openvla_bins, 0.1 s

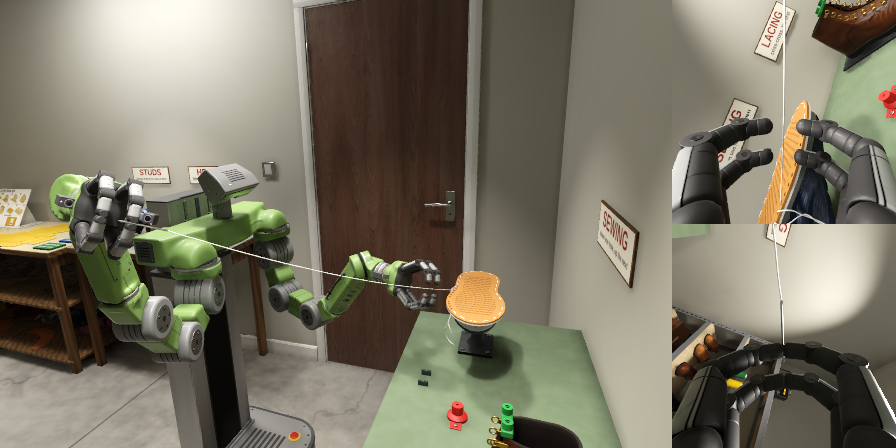R -278 -4 527, 65 15 -74, 26 -96 3, 0, tips 18 -7 130, 18 6 131, -18 6 130, -18 -6 130. L 241 162 1011, 66 15 -74, -21 98 2, 22, tips 18 19 131, 18 -19 131, -18 -19 131, -18 19 131. Base. Camera 1444, -5 -97 -24

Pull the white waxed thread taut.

128 128 128 128 128 128 0 128 128 128 128 128 128 128 128 128 128 128 128 128 128 128 128 128 128 30 128 126 128 128 130 128 128 130 128 128 126 128 128 128 128
